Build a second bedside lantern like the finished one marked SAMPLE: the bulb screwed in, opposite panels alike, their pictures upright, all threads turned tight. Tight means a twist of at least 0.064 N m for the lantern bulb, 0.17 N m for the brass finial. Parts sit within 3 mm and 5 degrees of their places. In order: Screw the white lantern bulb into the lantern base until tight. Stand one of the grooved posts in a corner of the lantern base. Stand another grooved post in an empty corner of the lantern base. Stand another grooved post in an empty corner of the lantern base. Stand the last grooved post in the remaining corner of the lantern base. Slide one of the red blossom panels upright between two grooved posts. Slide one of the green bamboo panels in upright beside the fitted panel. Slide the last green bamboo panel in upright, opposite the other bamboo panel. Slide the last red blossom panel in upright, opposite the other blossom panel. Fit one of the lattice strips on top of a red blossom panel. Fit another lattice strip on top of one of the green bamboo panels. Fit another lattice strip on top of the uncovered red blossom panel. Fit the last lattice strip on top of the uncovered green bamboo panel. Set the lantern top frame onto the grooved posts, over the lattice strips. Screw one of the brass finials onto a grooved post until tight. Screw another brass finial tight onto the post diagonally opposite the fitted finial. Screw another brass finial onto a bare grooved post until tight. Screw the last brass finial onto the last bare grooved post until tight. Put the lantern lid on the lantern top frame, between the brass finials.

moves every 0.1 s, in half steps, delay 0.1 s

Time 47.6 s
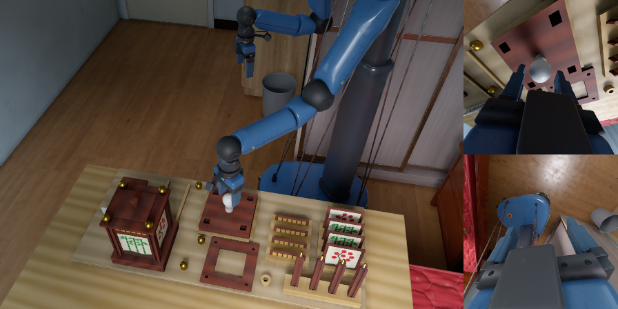C546 R515742601500600500467500594094e590701624 L498765454499600500565501424056e566691493

L511430476503478499500
L516448457503462497500
L526468439504448495500
L533478425506436496497
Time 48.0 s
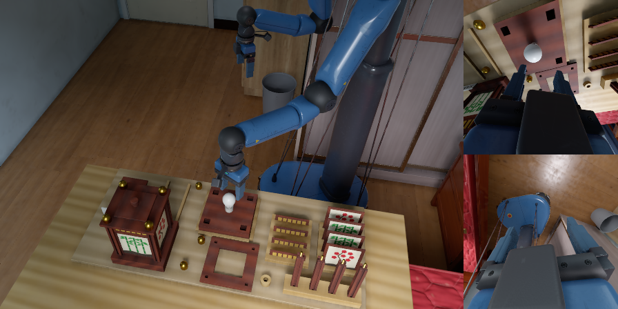C546 R515742601500600500467500594094e590701624 L501751447500600502580501440053e568691492

L539480416505426498500
L545482416505422498497
L549480418505424498500
L552480419506424500497
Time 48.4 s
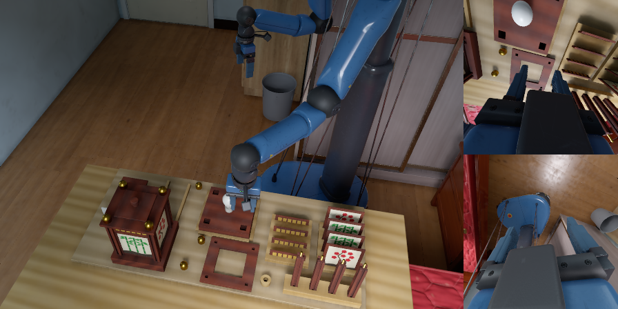C546 R515742601500600500467500594094e590701624 L511747429500600507600501494047e568688482

L554480420506424500500
L557482423506424502497
L559482423504424501500
L563482425504426501497
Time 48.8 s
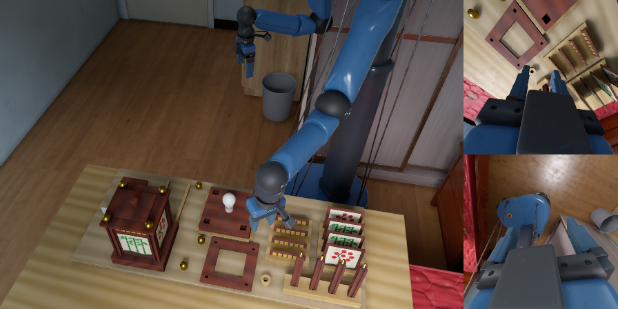C546 R515742601500600500467500594094e590701624 L523743411494599510586501551041e572684472

L565482430503428503500
L565482438503432503497
L560484445503438503500
L548488454501450503500
